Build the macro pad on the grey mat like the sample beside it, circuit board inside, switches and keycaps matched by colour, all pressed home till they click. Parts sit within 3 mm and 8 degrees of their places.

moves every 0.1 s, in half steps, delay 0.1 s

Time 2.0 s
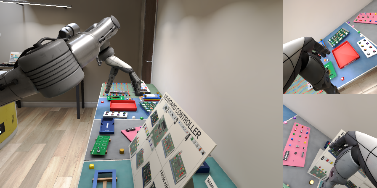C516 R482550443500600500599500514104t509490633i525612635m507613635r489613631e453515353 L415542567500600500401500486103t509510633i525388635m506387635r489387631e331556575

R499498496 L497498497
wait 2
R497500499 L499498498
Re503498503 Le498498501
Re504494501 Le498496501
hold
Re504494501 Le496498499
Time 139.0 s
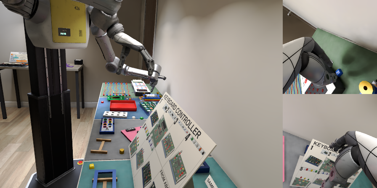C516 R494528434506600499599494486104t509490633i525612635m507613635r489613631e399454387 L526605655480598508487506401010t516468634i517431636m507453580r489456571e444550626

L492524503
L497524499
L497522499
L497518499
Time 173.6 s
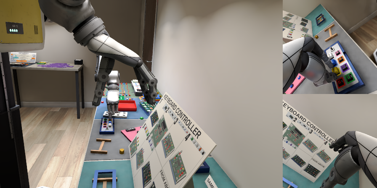C516 R491531358505600501598495521104t509490633i525612635m507613635r489613631e398452304 L461604498501600495482505598006t516467634i517436635m507452573r489455564e428502587

Lr500501504
Lt500499500m500500502r500501505
Lt500497500i500502500m499501505r500500505
L497500497504498501500t501494500i500504500
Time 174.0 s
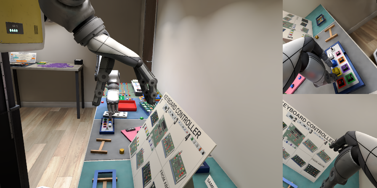C516 R491531358505600501598495521104t509490633i525612635m507613635r489613631e398452304 L461604498501600495482505598010t515468634i516432635m507453576r489457569e428501587

L497498497507498502500i501505500
L497498497504500501500t501495500i501505500
Lt501496500i501505500
L497500499t501496500i500505500
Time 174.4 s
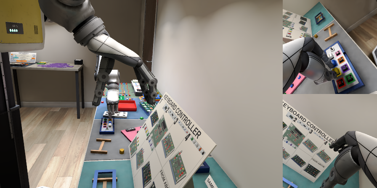C516 R491531358505600501598495521104t509490633i525612635m507613635r489613631e398452304 L461604497500600498481502598000t516462634i518437636m506453580r489456571e428502587

Lt501496500i500505500
L498500501t500496500i500505500
L498502501t501496500
L498512501t500497499i500504499
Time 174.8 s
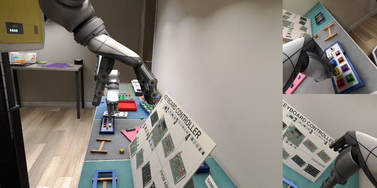C516 R491531358505600501598495521104t509490633i525612635m507613635r489613631e398452304 L461604497501600498481502598000t517457635i518443636m506453580r489456571e428502587

L497522499t501492497i502509497m500500498r500500498
L497524499t501488496i502513495m501500496r500500497
L496524501t501487496i502512496r500500497
L497524503t501487496m500500497r500500497
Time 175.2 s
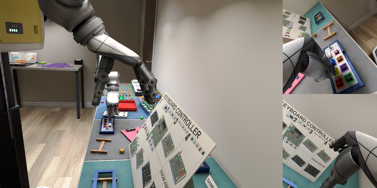C516 R491531358505600501598495521104t509490633i525612635m507613635r489613631e398452304 L461606497501600498481502598000t517457634i518445635m507453577r489456569e428504586

Lt501487496m500500497r500500497
Lt501487496i502511496m500500497r500500497
Lt501487496m500500497r500499497
L497520503t501487496m500500497
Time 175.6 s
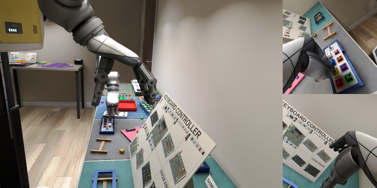C516 R491531358505600501598495521104t509490633i525612635m507613635r489613631e399452304 L461606497501600498481502598000t517457634i518446635m507453573r489456565e429504585

L497504503t501493497i501504498m500500501r500500501
L497486503t499504499i499493500m500500505r500501505
L496474501t498512500i498486500m500500507r500501506
L501466502500498500500t498512501i498486500m500499506r500500505
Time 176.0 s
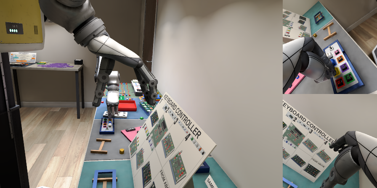C516 R492532358505600501598495521104t509490633i525612635m507613635r489613631e398452304 L461604497500600498481502598000t517461634i517439635m507453577r489456569e428502586

L518460509500488500500m500500502r500500503
L546458516500476500500m500500502
L579470526497458499500
L605486534497444499500
